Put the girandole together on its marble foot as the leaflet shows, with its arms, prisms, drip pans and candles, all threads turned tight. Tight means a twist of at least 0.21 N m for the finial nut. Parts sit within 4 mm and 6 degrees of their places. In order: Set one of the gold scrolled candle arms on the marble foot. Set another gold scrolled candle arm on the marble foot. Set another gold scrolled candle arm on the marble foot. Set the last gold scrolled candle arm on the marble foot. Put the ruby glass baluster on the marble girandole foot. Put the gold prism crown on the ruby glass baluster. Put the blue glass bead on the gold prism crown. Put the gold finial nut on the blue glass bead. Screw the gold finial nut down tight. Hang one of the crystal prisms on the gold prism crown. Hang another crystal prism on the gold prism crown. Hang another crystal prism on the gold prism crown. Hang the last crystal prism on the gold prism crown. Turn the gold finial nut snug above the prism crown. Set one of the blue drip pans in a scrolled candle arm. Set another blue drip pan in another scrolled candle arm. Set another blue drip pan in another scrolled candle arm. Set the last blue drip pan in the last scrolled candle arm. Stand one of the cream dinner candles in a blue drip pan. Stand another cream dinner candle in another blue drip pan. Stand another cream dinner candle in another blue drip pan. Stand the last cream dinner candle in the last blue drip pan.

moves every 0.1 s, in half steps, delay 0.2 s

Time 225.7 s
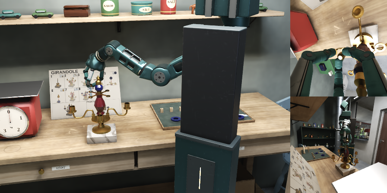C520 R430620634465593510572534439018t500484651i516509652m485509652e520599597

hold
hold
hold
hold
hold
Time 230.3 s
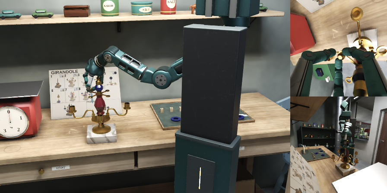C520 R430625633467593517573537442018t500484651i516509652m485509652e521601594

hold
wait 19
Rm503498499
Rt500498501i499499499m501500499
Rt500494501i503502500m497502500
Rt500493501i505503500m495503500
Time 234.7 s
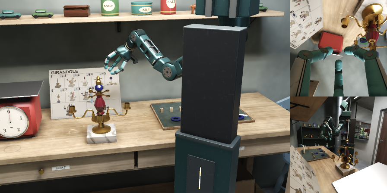C520 R454610666432571484498477403031t500476653i521512652m479512652e535600621

R562516574462550516500
R564514577463550517500
R569516577463550517500
R573514576465550516500
R578514576468550517500
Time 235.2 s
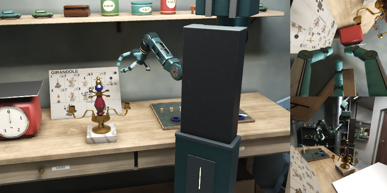C520 R469613686417555497465442426031t500476653i521512652m479512652e546602629

R582512575468552517500
R588514573468554517500
R594514572468554517500
R597516569469554518500
R602518566471554517500
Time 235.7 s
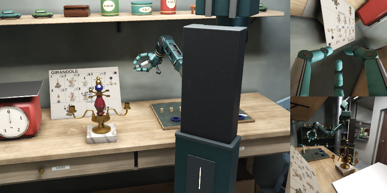C520 R490617707413544522451419469031t500476653i521512652m479512652e558604634

R608520560471554517500
R612520555470554516500
R615522548471554517500
R618522543472554516500
R622526538472554516500
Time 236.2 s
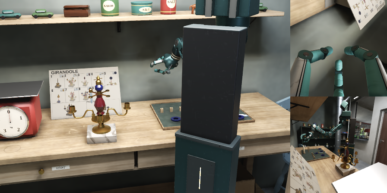C520 R518622724425541551461409517031t500476653i521512652m479512652e571605638

R622528531472556516500
R627532523471556517500
R625532514471554517500
R628532508471554517500
R627534499471556515500
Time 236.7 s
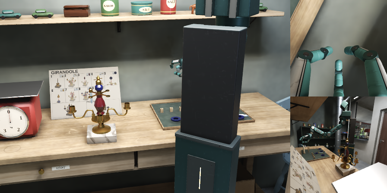C520 R551629734450548572494415552031t500476653i521512652m479512652e584607639

R626534490471556515500
R623536482472554516500
R621536476471554517500
R619536468471556517500
R614536462472556516500
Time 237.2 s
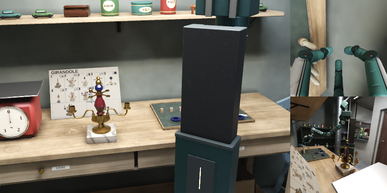C520 R586639733480562576536433565031t500476653i521512652m479512652e596608638

R609538451471554517500
R605538444470554516500
R600536437468554517500
R592536433469554518500
R584536429471554517500
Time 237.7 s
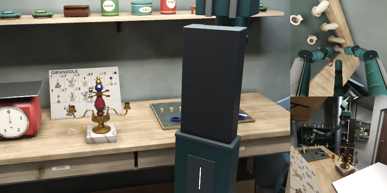C520 R619650719505581558578461548031t500476653i521512652m479512652e610610633

R576536422469552518500
R566536419469552518500
R555536417469552518500
R541538417467552520500
R524540421468550521500
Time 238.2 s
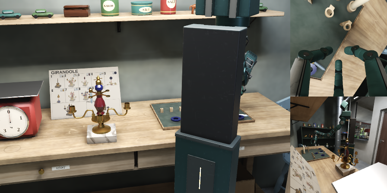C520 R640660698511595528598485512031t500476653i521512652m479512652e619612626

R499548431472546519500
R478550450477536516500
R466542475487522509500
R468528492495508503500
R480516499
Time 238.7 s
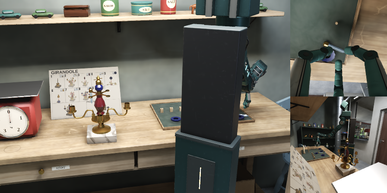C520 R641672680500600502597500474031t500476653i521512652m479512652e620617620

R494504502500500500500
hold
hold
R483504504
R466506506499502498500
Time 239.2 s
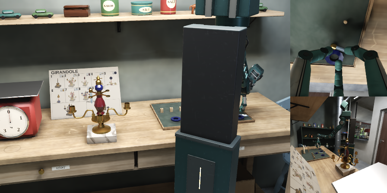C520 R637675680499600501596501472031t500476653i521512652m479512652e618618619

R454508507
R457510507
R464520507
R476528504
R497530499
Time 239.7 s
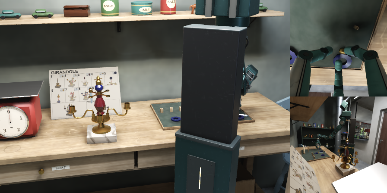C520 R628677682500600500596500472031t500476653i521512652m479512652e613621619

R515526497
R527516497
R527506497
R515500497
Rm500500501
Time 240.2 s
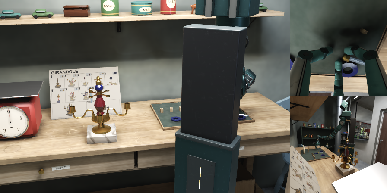C520 R629683682500600500596500472031t500476653i521512652m479512652e614620619

hold
R500500500t500503500i498499500m502499500
Rt500505500i493496501m505497500
Rt500505500i492495501
Rt500505500i495497500m505497500
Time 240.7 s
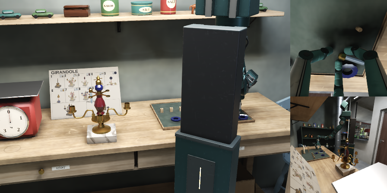C520 R631683681500600500596500472029t500477653i520511652m480511653e615620619

Rt500505500i498499499m502499500
Rt500502499i495497497m505497498
Rt500501498i494497497m505497497
hold
hold
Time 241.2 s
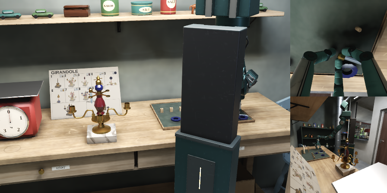C520 R631683681500600500596500472017t500484652i515509653m484509653e615619619

hold
hold
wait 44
R500476500
R500454500
R500446500
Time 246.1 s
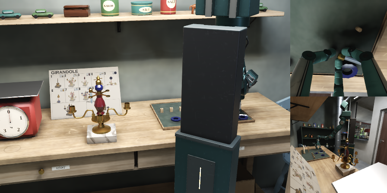C520 R631683681500600500596500472017t500484651i515509653m484509652e615619619

R499452498
R500470500
hold
R500500500
hold
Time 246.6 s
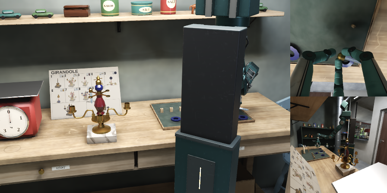C520 R631672681500600500596500472017t500484651i515509653m484509652e615620619

hold
hold
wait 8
R478496515504498502500
R451492531511496505500
R418486546514492507500
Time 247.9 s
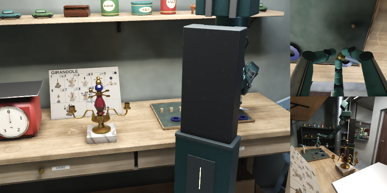C520 R631672681500600500596500472017t500484651i515509653m484509652e615620619

R396482553518490509500
R382478553521490513500
R377476547520490515500
R375472541520490518500
R374470535520490518500
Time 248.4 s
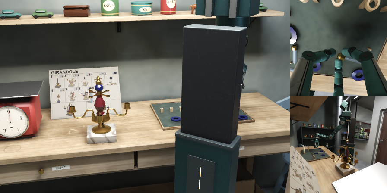C520 R606667694491598515597512480017t500484651i515509653m484509652e605622621

R372466528518488519500
R371466520516488520500
R371464512516490520500
R372462504515490522500
R374458496513490523500
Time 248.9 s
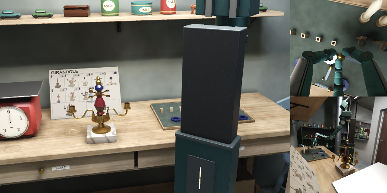C520 R571659703473592528595530493017t500484651i515509653m484509652e594624621

R374456488510490525500
R376456480508490526500
R378456473508490526500
R380454465506488527500
R382452457503488527500
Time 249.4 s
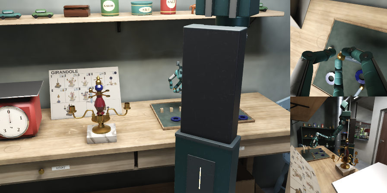C520 R540648701454582533588548504017t500484651i515509653m484509652e586625619

R386450449502488528500
R390450444500488529500
R395448438497488528500
R398446431495486528500
R404446425495486528500
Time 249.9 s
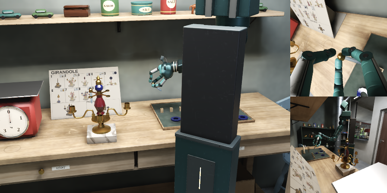C520 R506634688430566529571569514017t500484651i515509653m484509652e575627613

R407446420493486529500
R415446413490484528500
R420444407487484528500
R428446404485484527500
R432446399483482526500
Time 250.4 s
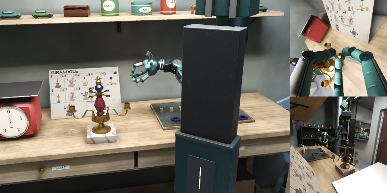C520 R480619666413548514549585517017t500484651i515509653m484509652e569629606

R438446394482480527500
R445450390481480525500
R452454385477478523500
R458462384474476522500
R468484391475478520500
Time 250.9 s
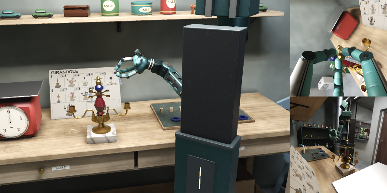C520 R464606641404529495529595509017t500484651i515509653m484509652e565631600

R476508410478482515500
R488528446487488509500
R495536479
R501526497
R501510502
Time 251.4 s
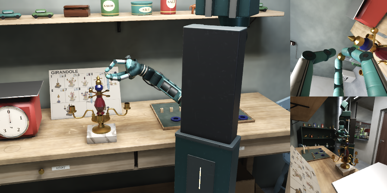C520 R456603616404512475514599494017t500484651i515509653m484509652e564633591

hold
R500500500
hold
hold
hold
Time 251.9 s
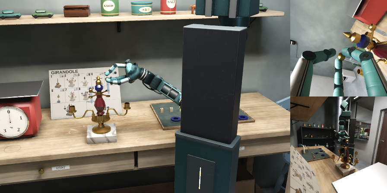C520 R456607615404511474513599494017t500484651i515509653m484509652e565633590

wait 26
R501504497499500506500
R501510497499500510500
R502524499501500509500
R500534500
R500546500
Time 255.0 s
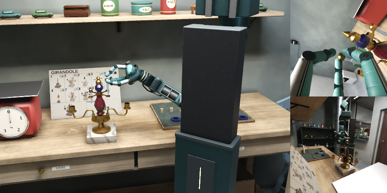C520 R456609615404507474508599494017t500484651i515509653m484509652e566633590

R500554500
R500554500
R500548500
R500536500
R500522500
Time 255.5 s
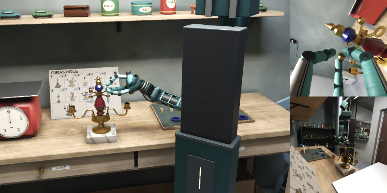C520 R456621615404506474508600494017t500484651i515509653m484509652e566634589

R500510500
hold
hold
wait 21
Rt500498501i498499499m501499499
Rt500495502i503502500m498501500
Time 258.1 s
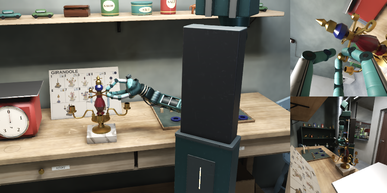C520 R456625615404506474508599494017t500484651i515509653m484509652e566634590

Rt500493502i505503500m496502500
Rt500495501i505503500
Ri503502500
hold
hold
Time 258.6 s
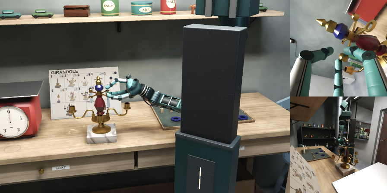C520 R456625615404506474508599494028t500477653i520511653m481511652e566634590

R506496501
R521480505
R538470518505502497500t500499500m499500500
R553478546519504489500
R557496577534506482500
R554526598543506474500
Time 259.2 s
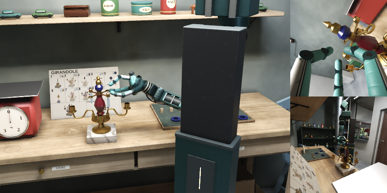C520 R462621618404509475510599497030t500477653i520512653m480512652e569634589

R551550608543508466500
R555562607538508463500
R562562603532506462500
R572560596528506459500
R580558593523508458500
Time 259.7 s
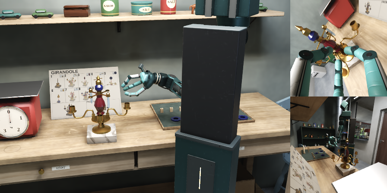C520 R477632644409541490537588529030t500476653i520512653m479512652e571632599

R588558588518508459500
R592554583514508459500
R599550575509508460500
R606544571506510459500
R611540565504510459500
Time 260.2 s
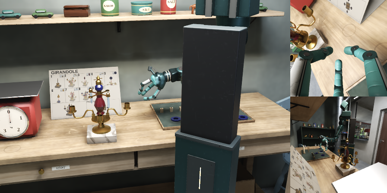C520 R500648668430571505567563539030t500476653i520512653m479512652e574628610

R617538559499510460500
R621534551498510461500
R624530544496512462500
R626528536494514463500
R628526529491514462500
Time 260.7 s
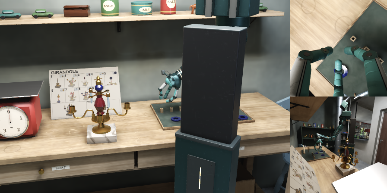C520 R532659684460591510588535533030t500476653i520512653m479512652e580624619

R630526521490514463500
R628526518488514467500
R615534509488512472500
R590538505489510476500
R552542499494506484500
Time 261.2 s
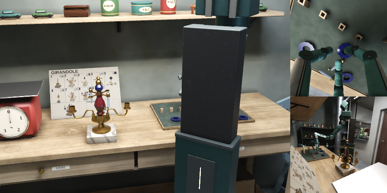C520 R567667690491600504598508519030t500476653i520512653m479512652e588620625

R520538501498502494500
R504524499
hold
hold
R498516501
